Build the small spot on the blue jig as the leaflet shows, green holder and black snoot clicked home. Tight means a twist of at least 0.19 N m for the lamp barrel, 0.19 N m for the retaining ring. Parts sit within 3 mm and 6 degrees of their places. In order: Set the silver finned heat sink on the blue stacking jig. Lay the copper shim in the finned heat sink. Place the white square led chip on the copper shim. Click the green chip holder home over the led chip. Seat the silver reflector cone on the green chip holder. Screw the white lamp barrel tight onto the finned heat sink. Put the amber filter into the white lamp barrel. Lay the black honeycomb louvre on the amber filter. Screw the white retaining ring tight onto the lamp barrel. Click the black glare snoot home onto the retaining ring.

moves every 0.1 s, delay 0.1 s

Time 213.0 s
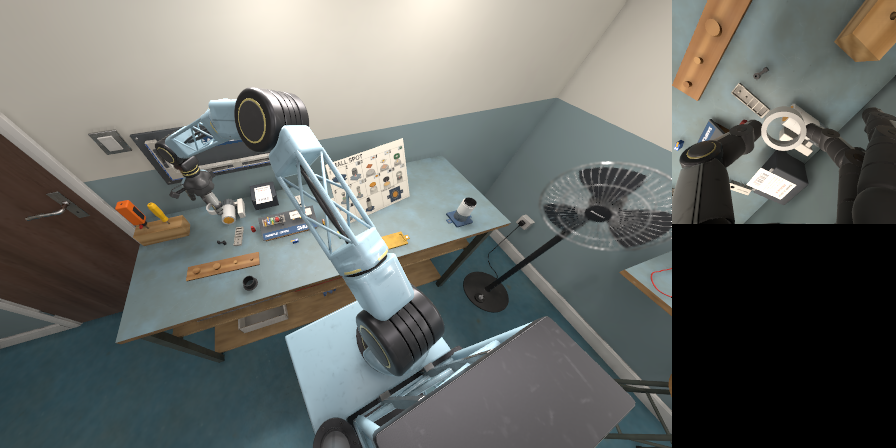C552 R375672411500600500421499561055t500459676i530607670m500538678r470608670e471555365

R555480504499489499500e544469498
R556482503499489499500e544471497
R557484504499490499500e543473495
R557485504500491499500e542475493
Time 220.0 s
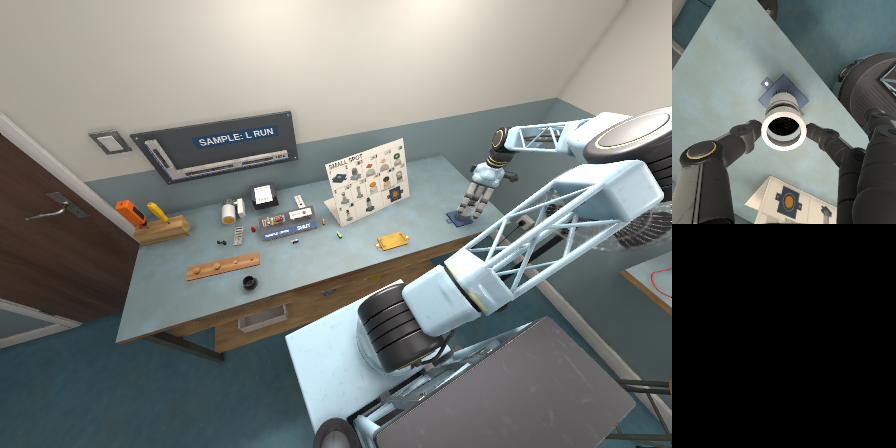C552 R651676427500600500452500412055t500460676i530607670m500538678r470607670e626553328

R500502500i500492505r500492504
R500503500i500493503r500494503
R500503500i500496502r500495503
R499503500i500497501r500496502
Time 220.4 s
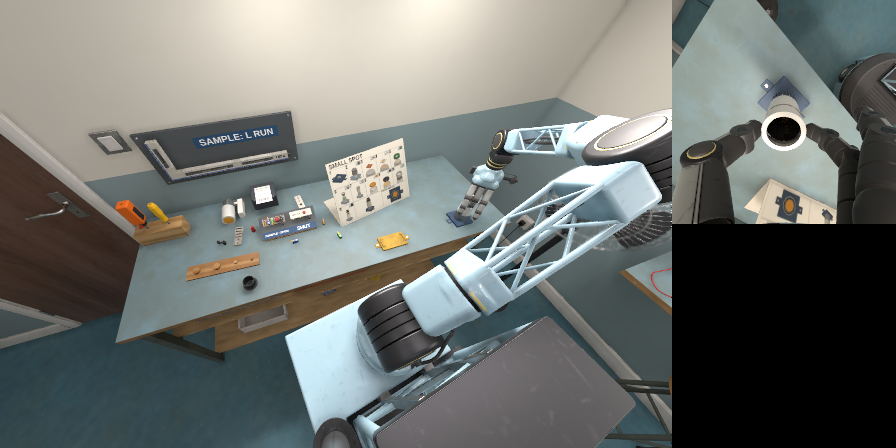C552 R652678427500600500452500412054t500460676i530597675m500537678r470599674e627554328

R499503501
R499503501
hold
R499502500
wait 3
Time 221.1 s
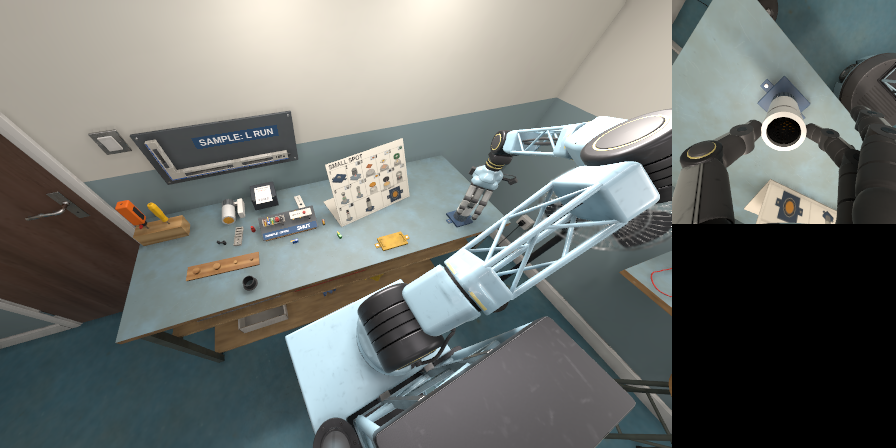C552 R652679427500600500452500412054t500460676i530595676m500537678r470595676e627554329

R499502500501519500500t500510498i500501500m500486497r500501499
R499502500501538500500t500513497m500482496
R499501500500546500500i500499500r500500501
R499502500500547500500m500482496r500499501e486491511
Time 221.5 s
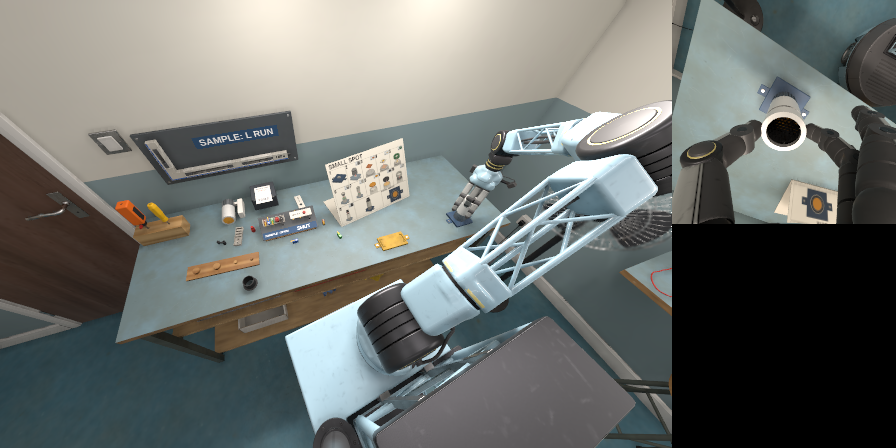C552 R652679427500600500425501434053t500460675i530597676m500537678r470596675e624552330

R499501500500548500500
R499501500500549500500
R498501500500550500500
R498501500501550500500
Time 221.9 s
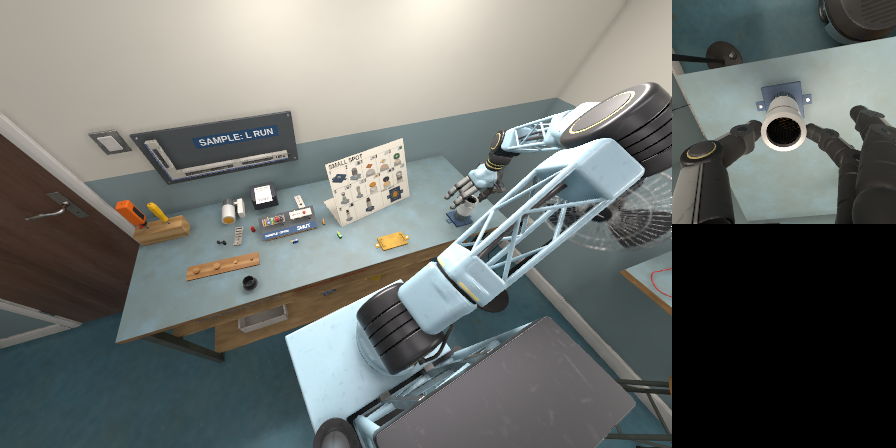C552 R652679427500600500400500498053t500460675i530595676m500537678r470595677e618548335

R499501500501549500500
R499501500500549500500
R499501501500549501500
R499501501500549501500e486496512
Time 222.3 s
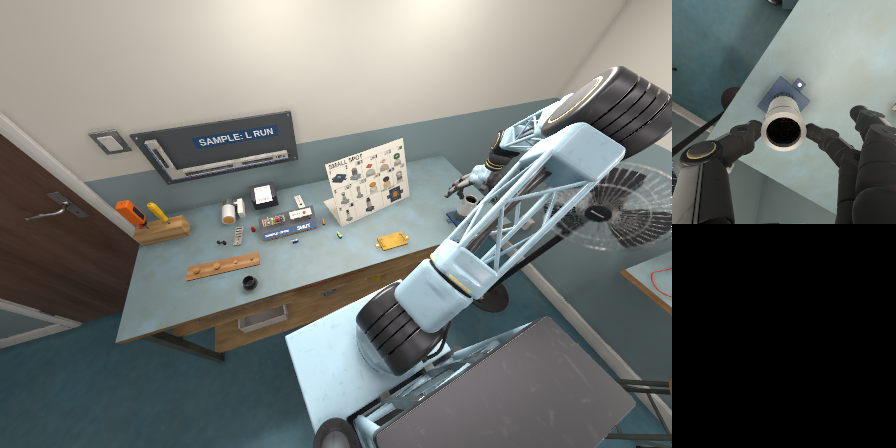C552 R652679427501600500424501565053t500460675i530595676m500537678r470595677e610544341

R499501500500549500500
R499501500500549500500
R498501501501549500500
R499501501501549500500
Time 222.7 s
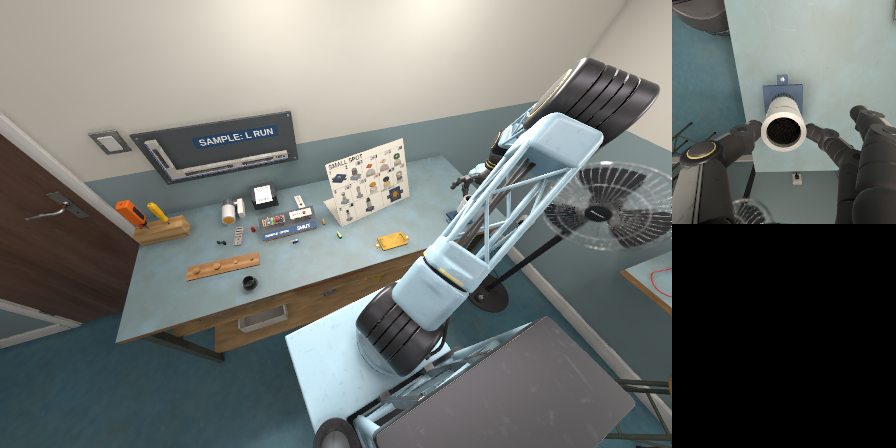C552 R652679427500600500486500599053t500460675i530595676m500537678r470595677e603542347

R499501500500549500500
R499501501500549500500e486500512
R499501501500549500500
R499501500500549500500
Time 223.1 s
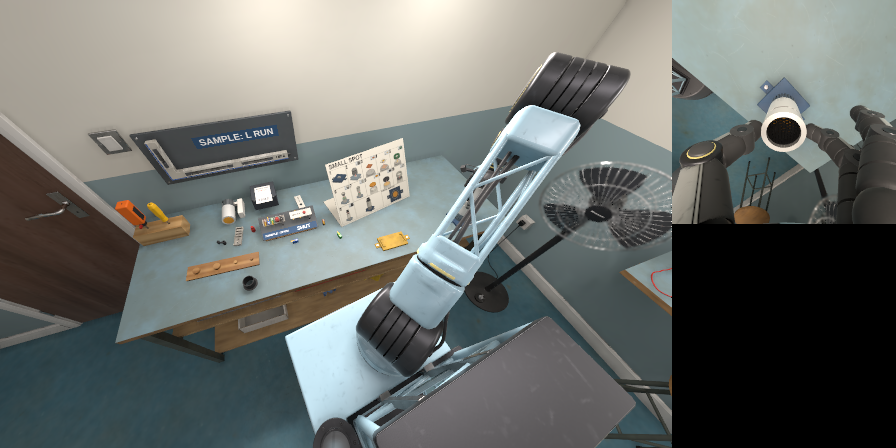C552 R652679428500600500555500583053t500460675i530595676m500537678r470595677e596541352

R499501500500549500500
R499501500501549500500
R499501500501549500500
R499501500500549501500
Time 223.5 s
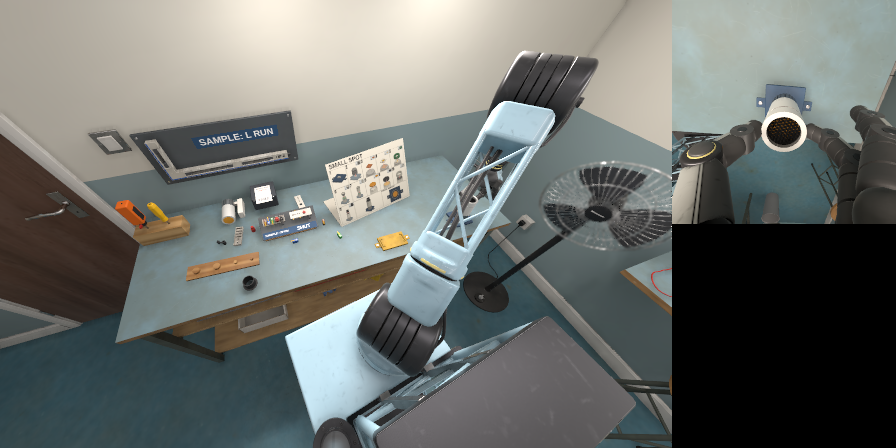C552 R652679427500600500597499526053t500460675i530595676m500537678r470595677e589541358

R499501500500549501500
R499501500500549501500
R499501500500548500500
R499501500500548500500
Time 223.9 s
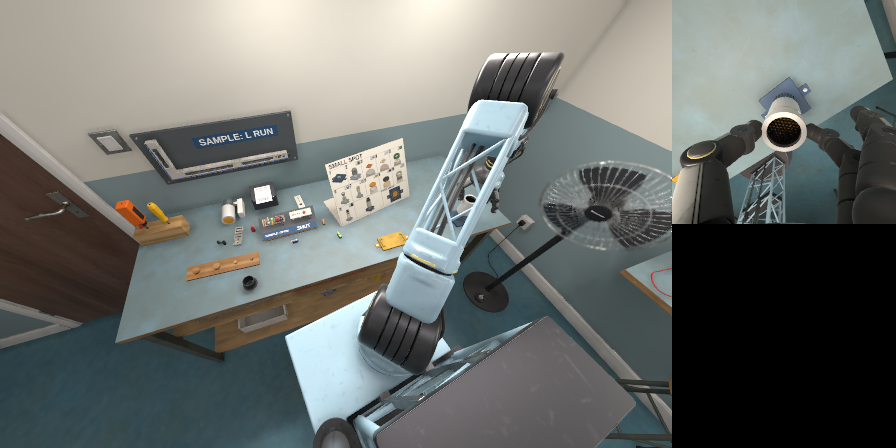C552 R652679427500600500590500455053t500460675i530595676m500537678r470595677e582542364

R498501501500549501500e486505513
R498501500500549501500
R499501500500549500500
R499501501501549500500
